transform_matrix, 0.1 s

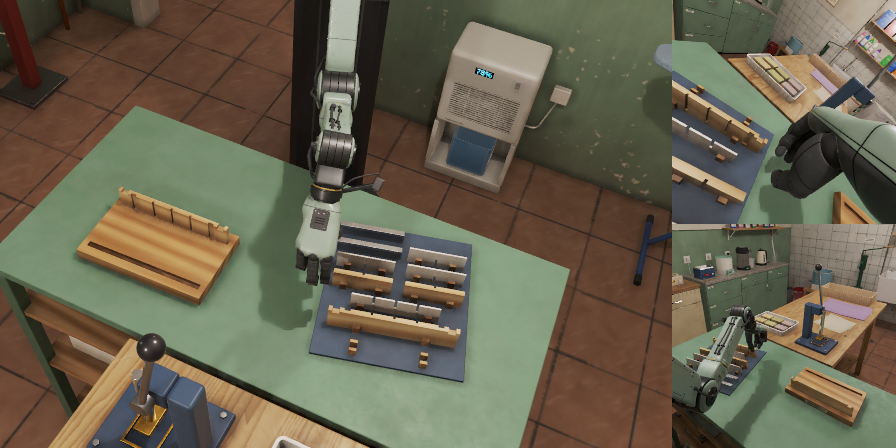R 728 -21 122, -1 0 -100, 98 -22 -1, 22, tips 19 36 148, 30 76 149, 8 77 150, -13 48 80. Base. Camera 1602 -65 1333, -64 4 -77, -2 100 7
matrix: 0.217 0.976 -0.006 0.728 0.976 -0.217 0.005 -0.021 0.003 -0.006 -1.000 0.122; gripper: 0.022; thumb: 0.019 0.036 0.148; index: 0.030 0.076 0.149; middle: 0.008 0.077 0.150; ring: -0.013 0.048 0.080
base: 0.000 0.000 0.000

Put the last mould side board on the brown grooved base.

matrix: 0.200 0.980 -0.006 0.751 0.980 -0.200 0.005 0.025 0.003 -0.006 -1.000 0.120; thumb: 0.019 0.035 0.148; middle: 0.008 0.076 0.150
